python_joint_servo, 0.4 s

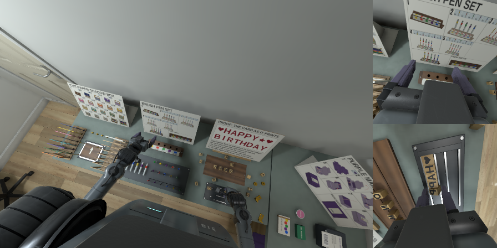R joints -44 10 1 99 -10 -55 105, 104 -302 40, -1 -4 -100, -100 0 1, 34. L joints -46 22 -1 123 1 -35 21, 312 300 229, 67 0 -74, 0 -100 0, 94. Torso joints 781. Base. Camera 210 14 1006, 30 8 -95, 26 -97 0
right.servo_j([-0.769, 0.182, 0.011, 1.726, -0.178, -0.952, 1.832])
right.gripper.move(0.034)
left.servo_j([-0.797, 0.378, -0.024, 2.154, 0.012, -0.618, 0.371])
left.gripper.move(0.094)
torso.move(0.781)
base.move(0.000, 0.000, 0.000)

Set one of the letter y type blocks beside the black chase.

right.servo_j([-0.740, 0.181, -0.085, 1.803, -0.082, -1.058, 1.820])
left.servo_j([-0.796, 0.378, -0.024, 2.154, 0.012, -0.618, 0.371])
